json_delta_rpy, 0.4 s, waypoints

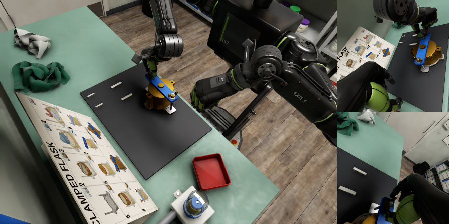R 449 -118 1014, -1 0 -100, -18 -98 0, 18, tips 14 22 124, 16 66 125, 7 44 71, -10 41 63, -22 39 57. L 450 154 1096, 1 0 -100, -72 69 0, 20, tips 15 -22 124, 15 -71 126, 6 -43 74, -10 -41 66, -22 -39 60. Base. Camera 815 365 1618, -41 -40 -82, -76 64 7

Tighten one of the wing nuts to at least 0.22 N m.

{"right": {"position": {"x": 0.3, "y": -0.6, "z": 4.1}, "rotation": {"roll": 0.0, "pitch": 0.0, "yaw": -0.1}, "grip": 0.16, "thumb": {"thumb_x": 0.9, "thumb_y": 2.5, "thumb_z": 0.1}, "index": {"index_x": -0.2, "index_y": 1.1, "index_z": 0.3}, "middle": {"middle_x": 0.0, "middle_y": 0.1, "middle_z": -1.9}, "ring": {"ring_x": 0.0, "ring_y": 0.0, "ring_z": -2.0}, "little": {"little_x": 0.9, "little_y": 0.4, "little_z": -1.7}}, "left": {"position": {"x": -0.1, "y": -0.1, "z": 0.1}, "rotation": {"roll": 0.1, "pitch": 0.0, "yaw": 0.0}, "grip": 0.17, "thumb": {"thumb_x": 0.0, "thumb_y": -3.5, "thumb_z": -0.5}, "index": {"index_x": 0.5, "index_y": 4.0, "index_z": -0.5}, "middle": {"middle_x": -0.1, "middle_y": -0.3, "middle_z": 0.0}, "ring": {"ring_x": -0.1, "ring_y": 0.2, "ring_z": -0.8}, "little": {"little_x": 0.5, "little_y": -0.5, "little_z": -0.4}}, "base": {"forward": 0.1, "left": -0.1, "turn_left": 0.0}}
